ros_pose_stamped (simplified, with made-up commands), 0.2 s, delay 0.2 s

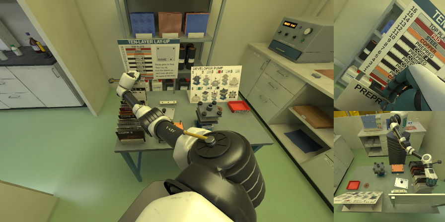R 699 -511 231, 31 -36 -88, 58 -66 48, 7, tips 15 36 124, 21 58 126, 4 58 125, -12 58 122, -28 60 109. Base. Head -52 46. Camera 44 -68 706, 43 -54 -72, -78 -62 0
pose: {position: {x: 0.6992, y: -0.5114, z: 0.2311}, orientation: {x: 0.907, y: 0.342, z: 0.086, w: 0.229}}
gripper: {position: 0.0069}
thumb: {thumb_x: 0.0151, thumb_y: 0.0358, thumb_z: 0.1239}
index: {index_x: 0.0212, index_y: 0.0578, index_z: 0.1256}
middle: {middle_x: 0.0043, middle_y: 0.0577, middle_z: 0.1253}
ring: {ring_x: -0.0122, ring_y: 0.0579, ring_z: 0.1217}
little: {little_x: -0.0275, little_y: 0.0604, little_z: 0.1092}
base: {forward: 0.0000, left: 0.0000, turn_left: 0.000}
head: {pan: -0.902, tilt: 0.799}

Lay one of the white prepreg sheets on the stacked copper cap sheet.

pose: {position: {x: 0.6993, y: -0.5112, z: 0.2221}, orientation: {x: 0.907, y: 0.342, z: 0.086, w: 0.230}}
gripper: {position: 0.0071}
thumb: {thumb_x: 0.0149, thumb_y: 0.0357, thumb_z: 0.1239}
middle: {middle_x: 0.0044, middle_y: 0.0572, middle_z: 0.1253}
ring: {ring_x: -0.0122, ring_y: 0.0576, ring_z: 0.1213}
little: {little_x: -0.0273, little_y: 0.0604, little_z: 0.1094}
base: {forward: 0.0000, left: -0.0001, turn_left: 0.000}
